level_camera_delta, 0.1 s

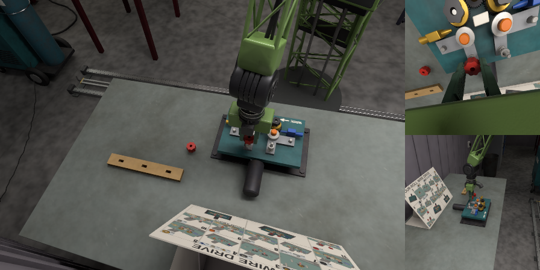R 70 700 421, 0 100 0, 95 0 -32, 30. Base. Camera 1648, -8 84 54, 100 10 0

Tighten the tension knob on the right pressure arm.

R500499500500494500515 B500500500
